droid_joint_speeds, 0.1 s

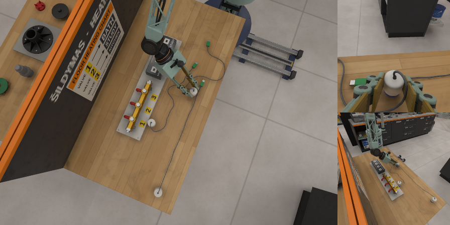R joints 20 58 99 67 53 29, 852 -39 60, 20 70 -68, 96 -28 0, 40. Torso joints 155. Camera 1163 -46 1119, -14 -6 -99, -38 93 0

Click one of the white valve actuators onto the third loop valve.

[0.09, -0.30, 0.30, 0.42, -0.17, 0.06, 0.83, 0.000]
